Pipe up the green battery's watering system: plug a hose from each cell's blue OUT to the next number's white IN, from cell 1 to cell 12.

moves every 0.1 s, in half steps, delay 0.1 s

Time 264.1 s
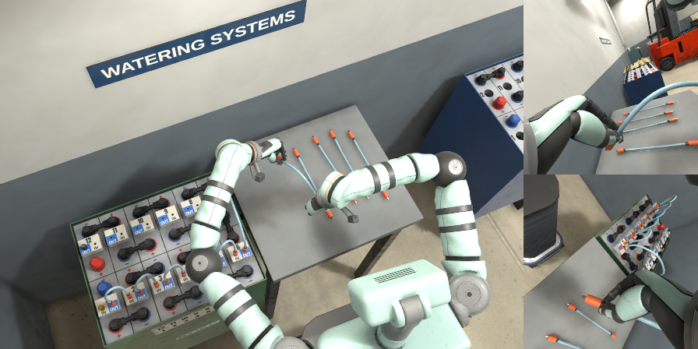C564 R546828384543583536415550485000t514533604i514549606m506538552e617781390 L517824420542591498440526424000t511470605i514454606m506462552e466805335

B497570487
B497569488
B497566488
B497563488
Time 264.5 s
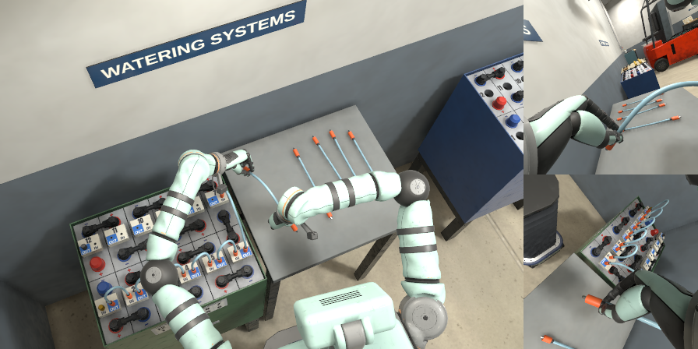C564 R521828374544583535414550489000t514533604i514549606m506538552e593781376 L494824410542590496437526427000t511470605i514454606m506462552e440805328

B497560489
B498556490
B498551491
B498545492
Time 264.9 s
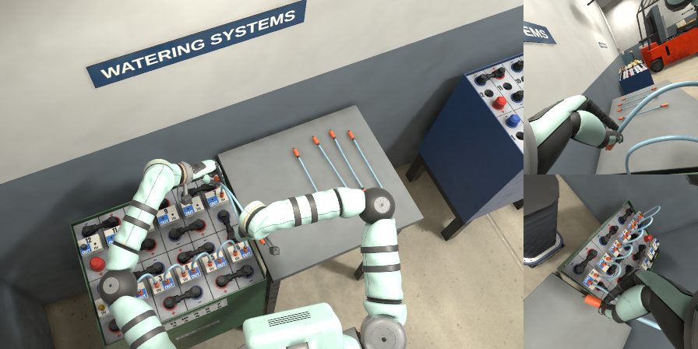C564 R499828365545583533414550492000t514533604i514549606m506538552e572781365 L473824403542590495435526429000t511470605i514454606m506462552e417805322

B498539493
B499533494
B499527495
B499520496
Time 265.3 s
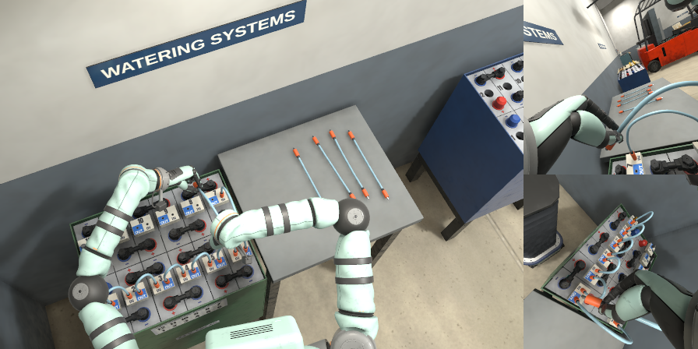C564 R485828360546583532414550494000t514533604i514549606m506538552e557781359 L459824398542590494433526430000t511470605i514454606m506462552e401805319

B499512498
hold
hold
hold
